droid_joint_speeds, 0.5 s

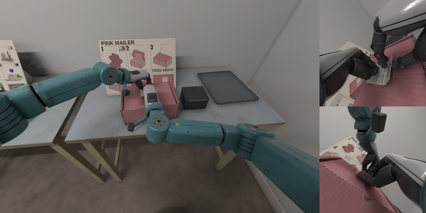R joints 64 16 -79 105 -30 -82 83, 602 -2 133, 76 3 -65, 65 0 76, 4, tips 16 37 124, 22 55 126, 5 57 125. L joints 92 23 -88 72 86 -29 -4, 667 3 118, 21 -27 -94, -59 73 -34, 0, tips 15 -45 122, 23 -50 125, 4 -49 124. Torso joints 236. Base. Head -6 46. Camera 177 -8 491, 69 -7 -72, -10 -99 0

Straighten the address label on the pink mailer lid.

[0.14, -0.09, 0.29, -0.08, 0.78, -0.12, -0.38, 0.75, -0.001, -0.017, 0.000, 0.000, 0.008, 0.000, -0.002, 0.007, 0.002, 0.00, 0.00, 0.00, 0.00, 0.00, 0.00, 0.00, 1.00, 0.000, 0.000, 0.000, 0.000, 0.000, 0.000, 0.000, 0.000, 0.000, 0.001, 0.000, 0.000, 0.000, 0.00, 0.00]
